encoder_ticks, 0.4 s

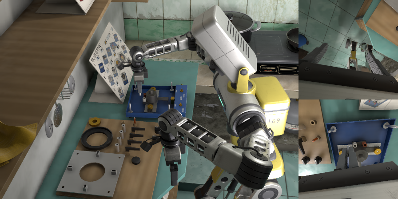R joints 52 81 -57 94 -96 87 15, 392 -475 131, 0 0 -100, -5 -100 0, 6. L joints 146 59 -125 121 -60 90 -127, 340 250 321, 0 0 -100, 0 -100 0, 110. Torso joints 414. Base. Camera 467 1188 1338, -6 -79 -61, -99 11 -5
2644,2969,1405,3117,960,3035,2215,6,3707,2722,623,3423,1361,3073,605,110,414,0,0,2048

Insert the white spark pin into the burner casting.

2596,3013,1386,3112,979,2961,1943,0,3707,2722,623,3423,1361,3074,605,110,414,0,0,2048
